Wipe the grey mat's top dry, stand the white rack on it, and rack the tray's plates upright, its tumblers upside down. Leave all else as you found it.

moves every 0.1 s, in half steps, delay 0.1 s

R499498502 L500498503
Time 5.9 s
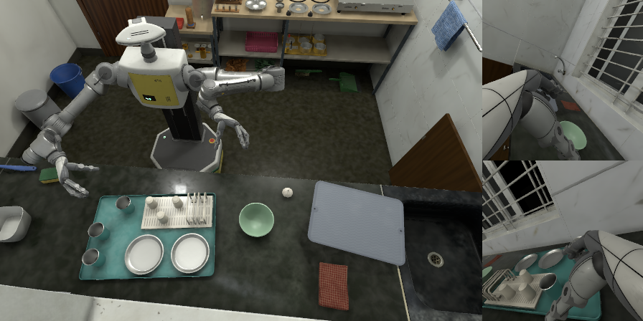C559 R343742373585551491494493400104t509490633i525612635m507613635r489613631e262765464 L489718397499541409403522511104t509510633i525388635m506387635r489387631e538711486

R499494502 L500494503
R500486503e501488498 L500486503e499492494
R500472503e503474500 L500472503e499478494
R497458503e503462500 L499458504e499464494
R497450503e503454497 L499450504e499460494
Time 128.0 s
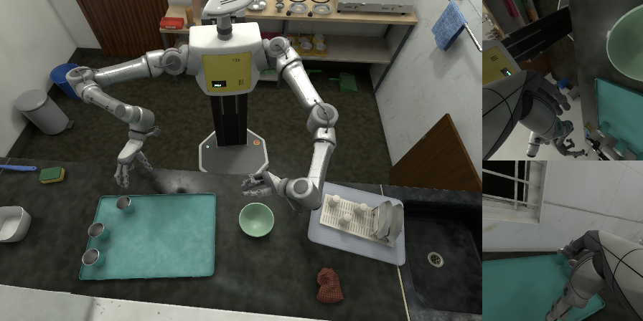C559 R397730370514587452437471428104t509491633i526611635m506612635r489543573e336692465 L504726352405527486501456410018t516467634i526432636m506432635r489457571e580701416

R468536495507518498500t502510500i500491500m500490500
R458548492508524496500t502509500i500491500m500490500
R449556490508528496500t501504500i500496500m500495500
R444560490508528496500t501504500i500495500m500495500
R445560491510528498500t500505500i500498500
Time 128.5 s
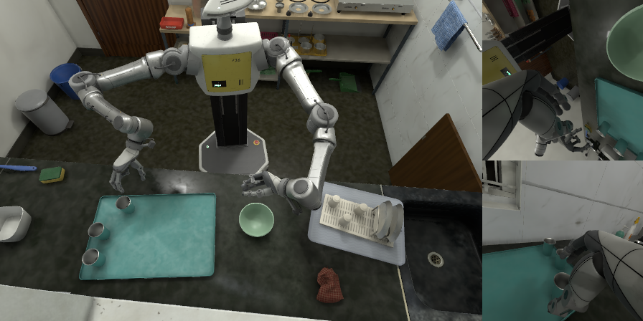C559 R387742368508589456424477440079t511504634i526599636m506600635r489543571e336698463 L504726352405527486501456410018t516467634i526432636m506432635r489457571e580701416

R449556492510528498500t500499500i500501500m501500500
R459546493507524498500t500500499i500499500m500498500
R471534494506518499500t500499500
R484518497503510500500m500498500
R494504501
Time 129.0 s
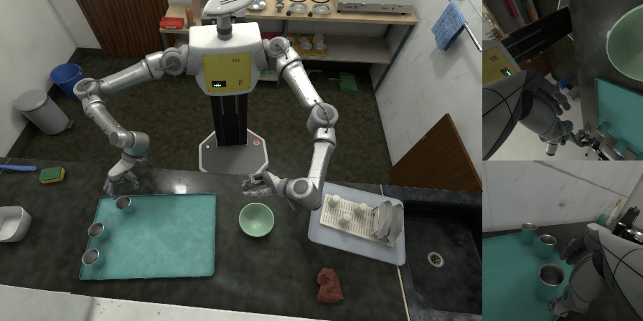C559 R375755365502592461413483455074t511506634i526596635m507596635r489543571e338705461 L504726352405527486501456410018t516467634i526432636m506432635r489457571e580701416

hold
hold
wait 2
R492504488499502502500
R485512475497504500500
R481524466496506499500
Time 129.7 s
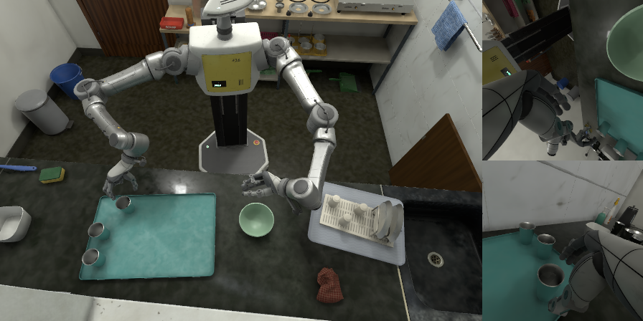C559 R374756364501592461412482456074t511506634i526596635m507596635r489543571e338706461 L504726352405527486501456410018t516467634i526432636m506432635r489457571e580701416

R482534468496506499500
R489542478
R498542493
R502540501
R502534501
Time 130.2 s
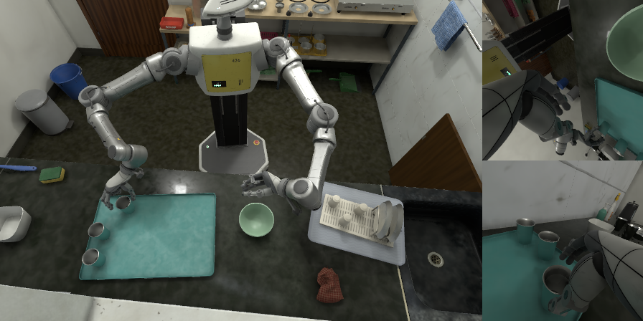C559 R371765357500591459411482459074t511506634i526596635m507596635r489543571e341713458 L504726352405527486501456410018t516467634i526432636m506432635r489457571e580701416

R502520501
hold
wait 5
R502496501
hold
hold
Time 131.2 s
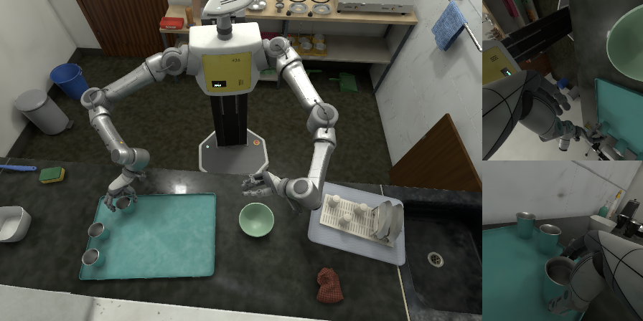C559 R370770357500591459411482459074t511506634i526596635m507596635r489543571e341715458 L504726352405527486501456410018t516467634i526432636m506432635r489457571e580701416

hold
Rt500503500i500497500m500496500 Lt499504500i500496500m500496500
Rt501506500i500493500m500493500 Lt499507500i500493500m500493500
Rt502509500i500491500m500490500 Lt498510500i500490500m500490500
Rt502511500i500490500m500490500 Lt498510500i500489500m500490500
Rt502511500i500489500m500489500 Lt498511500i500489500m500489500
Rt500500501i500500499m500495500 Lt498511500i500489500m500489500
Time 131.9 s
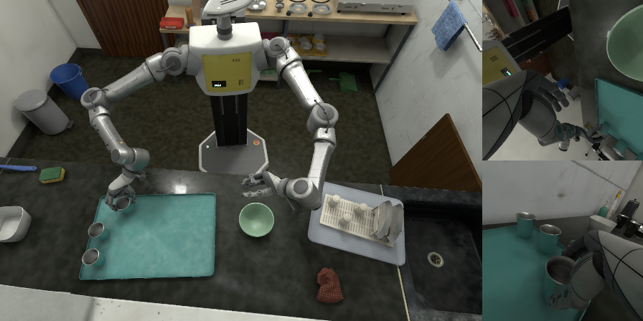C559 R370770357500591459411482459055t513514634i526587636m507586635r489543571e341715458 L504726352405527486501456410039t514477634i526422636m506422635r489457571e580701416

Rt501512498i499495499m500495498r500501499 Lt498511500i500489500m500489500
Rt502528494i499489498m500490496r500500497 Lt498511500i500489500m500489500
Rt504540489i498482497m499484494r500500497 Lt499509500i500491500m500491500
Rt503537490i498481497m499483495r500500497
Rt503538489i498478496m499480494r500500497
